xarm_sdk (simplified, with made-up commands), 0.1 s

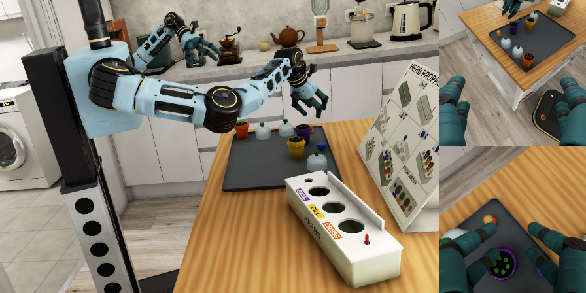R 672 -79 975, 44 26 -86, 49 -87 -1, 36, tips 19 -26 131, 19 26 131, -19 26 131, -19 -26 131. L 406 322 1138, 36 -65 -66, -86 -51 3, 112, tips 19 66 131, 19 -66 131, -19 -66 131, -19 66 131. Camera 160 -1163 1385, 15 91 -39, 96 -22 -15
right.set_servo_cartesian([672.0, -78.7, 974.7, -179.5, -30.6, 29.2])
right.set_gripper_position(276)
right.move_thumb(18.6, -26.3, 130.7)
right.move_index(18.6, 26.1, 131.4)
right.move_middle(-18.6, 26.1, 131.3)
right.move_ring(-18.6, -25.7, 131.3)
left.set_servo_cartesian([406.2, 321.9, 1138.4, 177.1, -48.4, -57.1])
left.set_gripper_position(850)
left.move_thumb(18.6, 66.1, 131.0)
left.move_index(18.6, -66.2, 131.0)
left.move_middle(-18.6, -66.2, 131.0)
left.move_ring(-18.6, 66.2, 131.0)

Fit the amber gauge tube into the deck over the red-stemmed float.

right.set_servo_cartesian([690.7, -16.8, 953.0, -180.1, -35.0, 22.0])
right.set_gripper_position(273)
right.move_index(18.6, 26.4, 131.3)
right.move_middle(-18.6, 25.9, 131.2)
right.move_ring(-18.6, -25.8, 131.2)
left.set_servo_cartesian([406.2, 321.9, 1138.5, 177.1, -48.4, -57.2])
